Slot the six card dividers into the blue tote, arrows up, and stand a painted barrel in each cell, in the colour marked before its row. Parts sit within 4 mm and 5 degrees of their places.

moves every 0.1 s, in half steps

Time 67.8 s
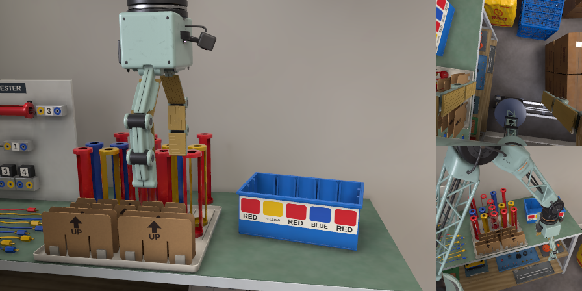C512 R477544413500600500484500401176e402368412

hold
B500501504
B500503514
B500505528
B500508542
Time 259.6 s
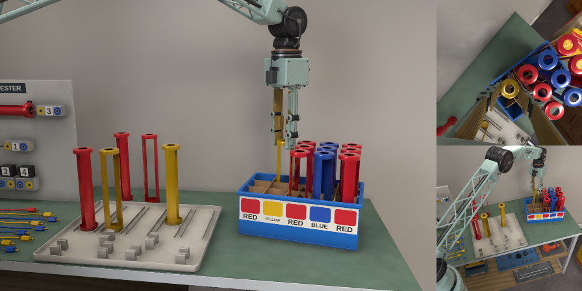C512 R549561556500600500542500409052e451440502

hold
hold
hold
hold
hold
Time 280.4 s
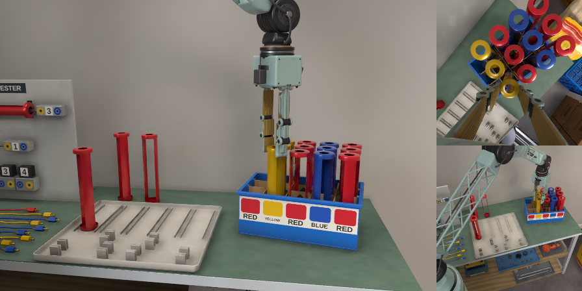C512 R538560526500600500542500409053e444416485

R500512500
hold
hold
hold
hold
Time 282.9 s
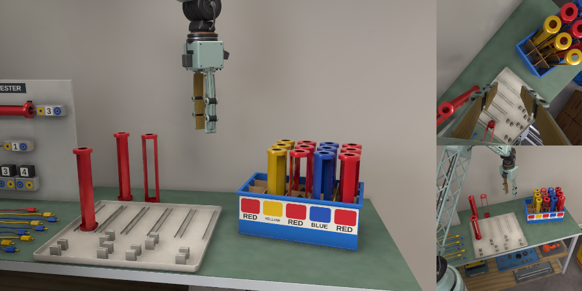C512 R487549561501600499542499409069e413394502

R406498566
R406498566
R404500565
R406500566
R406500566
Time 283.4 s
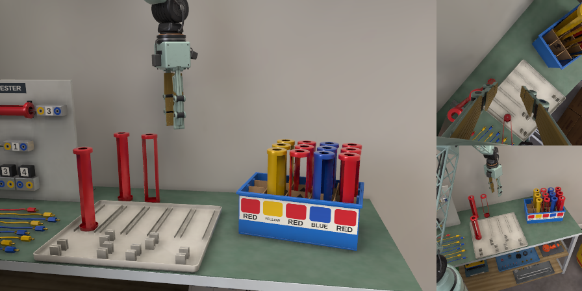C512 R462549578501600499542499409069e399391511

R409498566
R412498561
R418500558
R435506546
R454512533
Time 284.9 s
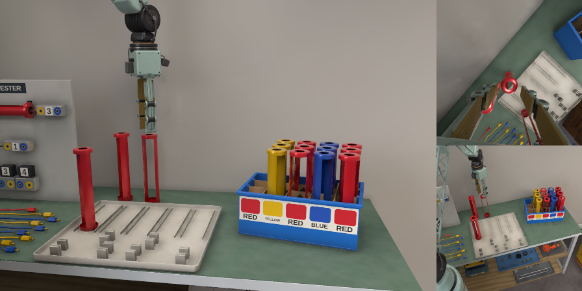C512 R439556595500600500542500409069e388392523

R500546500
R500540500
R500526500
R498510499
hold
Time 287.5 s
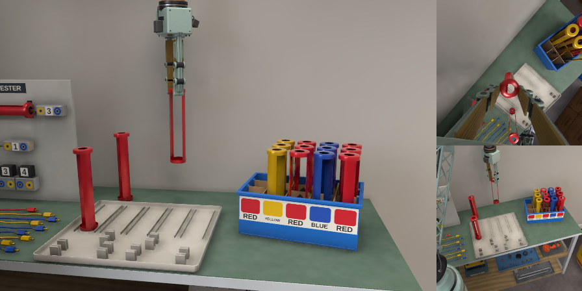C512 R465524586499600500542501409052e394385509

R604500464
R604502464500500497500
R604502464
R604502464
R602502465
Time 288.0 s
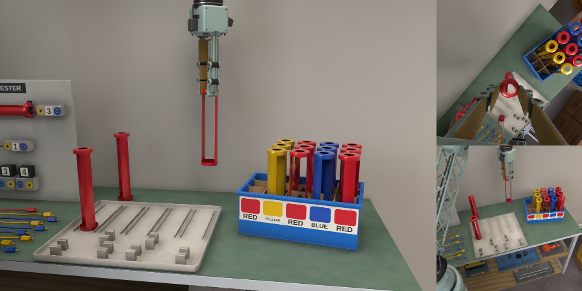C512 R494524576498600500542501409052e410394506

R602500465
R602500465
R604502464
R601502464
R596500468
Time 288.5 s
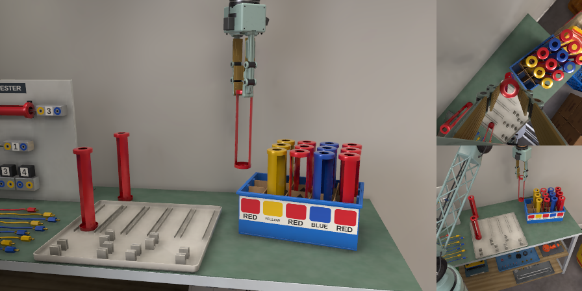C512 R521524566498600500542501409052e426407503

R585502472
R567508478
R547514485
R526516492
R510514497
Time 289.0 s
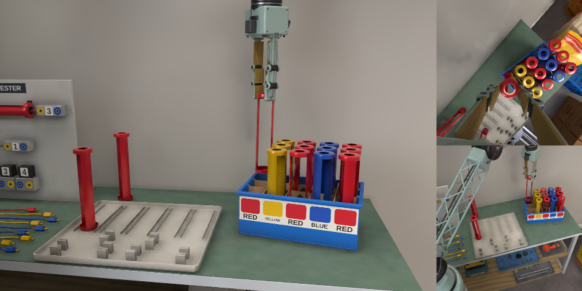C512 R534527562499600500542500409052e436417501

R500510500
R497504500
hold
R500500500
hold
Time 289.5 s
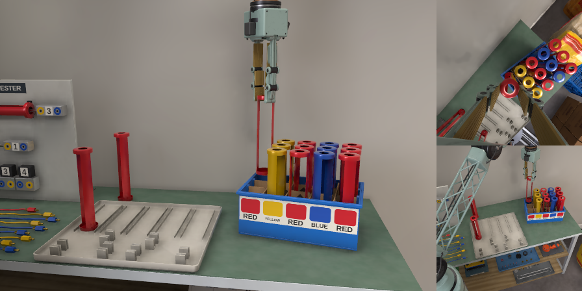C512 R534528562500600500542500409052e436416501

hold
hold
R499504502
R500508503
R502516501
R500522500
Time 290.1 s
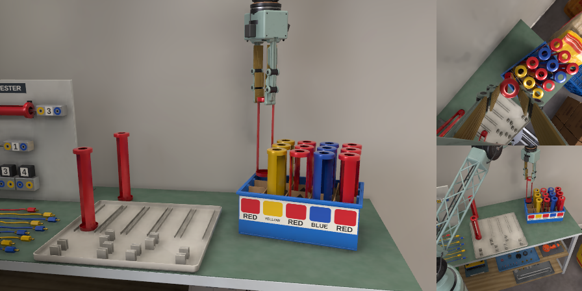C512 R534529562500600500542500409052e436417502

R500536500
R500548500
R500566500
R500580500
R500586500
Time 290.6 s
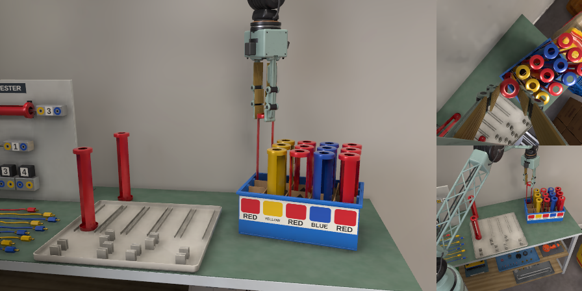C512 R534544562500600500542500409052e439422503

R500582500
R500562500
R500548500
R500532500
R500522500500500500517
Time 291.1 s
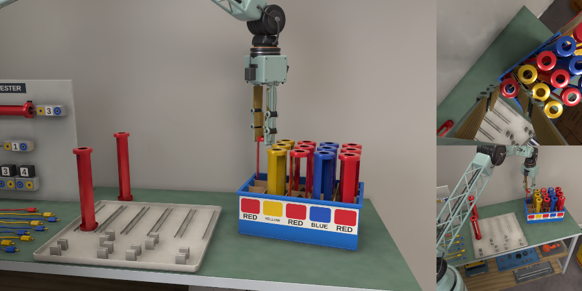C512 R534560562500600500542500409052e442428505

hold
R500504500
hold
hold
hold
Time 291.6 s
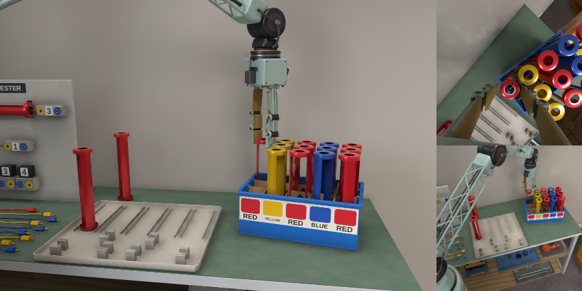C512 R534562562500600500542500409069e442429505

hold
hold
hold
hold
hold
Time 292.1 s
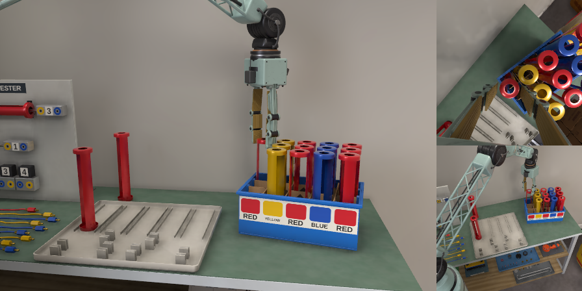C512 R534561562500600500542500409069e442429505

hold
hold
hold
hold
R500486500
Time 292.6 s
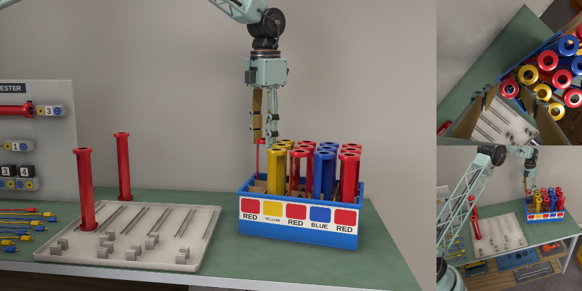C512 R534561562500600500542500409069e442429505

R498470499
R494452501
R489444504
R474454510
R452472516
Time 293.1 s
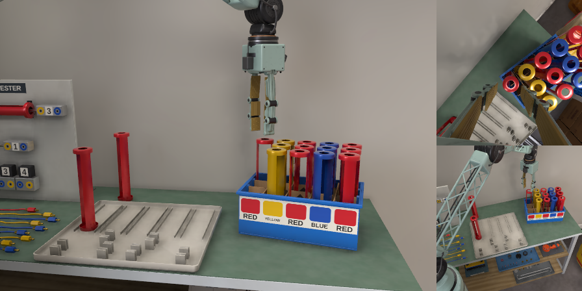C512 R532550563500600500542500409069e439422504

R426492524
R406496531
R395498535
R394498537
R395498535
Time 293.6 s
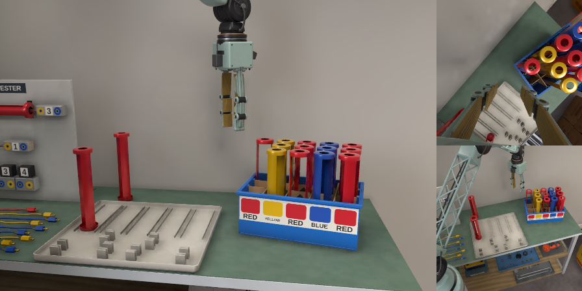C512 R508550571501600500542500409069e424409508

R395498535
R393498534
R394498537
R394498537
R395500535
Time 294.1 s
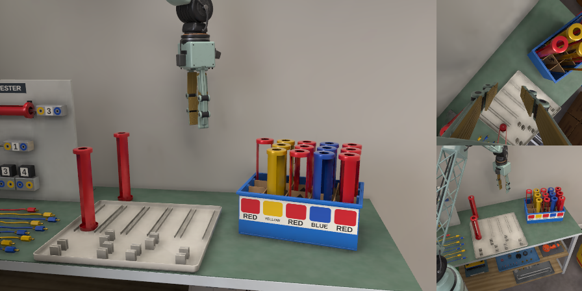C512 R480549580501600500542499409069e408398513

R395500535
R395498535
R395498538
R395498538
R395500535
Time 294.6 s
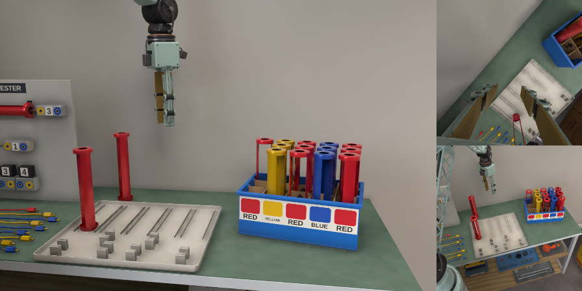C512 R453549589501600500542499409069e393391518

R395500535
R395498535
R395500535
R400500534
R410500532
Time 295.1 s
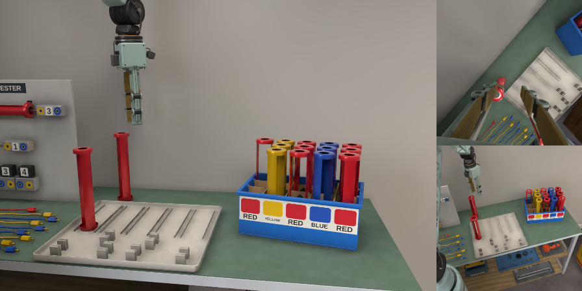C512 R425549598501600500542499409069e378387523

R429504524
R449512517
R474518510
R489520504
R497512500
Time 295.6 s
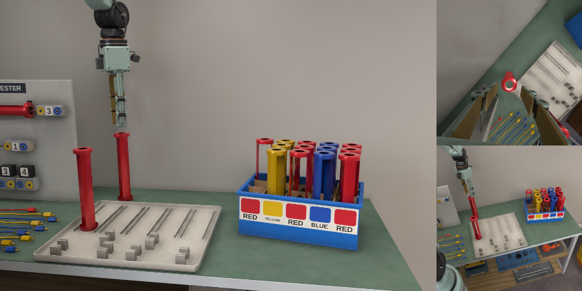C512 R413552602501600499542499409069e372387526

R500504500
hold
hold
R500512500
R500526500
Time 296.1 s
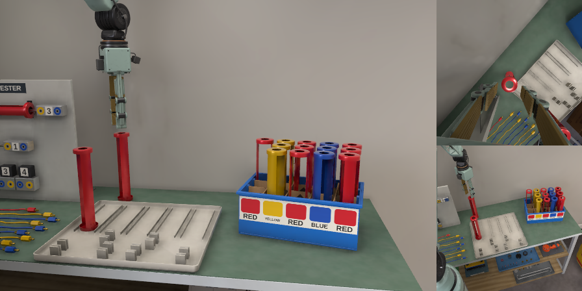C512 R413553602500600500542500409069e373388527

R503542500
R503546500
R500538500
R500526500
hold
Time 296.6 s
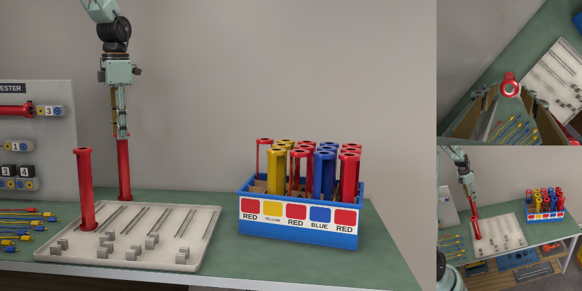C512 R414562602499600500542500409069e376392531

R500504500
hold
R500500500501500498478
hold
hold
